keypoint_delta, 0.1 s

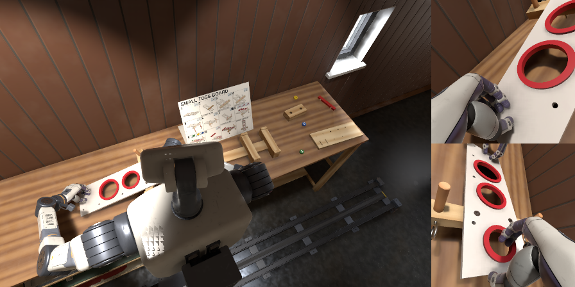R -191 1200 635, 20 98 10, -97 18 18, 52, tips 15 13 124, 24 80 125, 7 81 125, -10 40 66, -21 39 60. L -564 1325 526, 27 96 11, -15 15 -98, 14, tips 15 -32 124, 21 -61 125, 4 -61 125, -12 -62 121, -27 -64 109. Base. Camera 1362, 5 84 55, 100 -6 0

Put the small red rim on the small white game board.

R497491499496501502505499500t500500500i500500500m500500500r500500500l500500500 L501503499499500496500499505t499502500i500500500 B500500500
